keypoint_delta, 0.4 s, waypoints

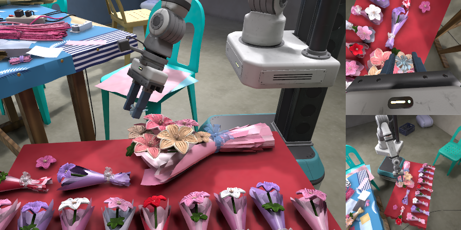R -104 392 632, -40 86 -31, -53 6 85, 41. Camera 547, 0 54 84, 100 0 0

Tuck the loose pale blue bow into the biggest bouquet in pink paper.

R633510478437494556487486564
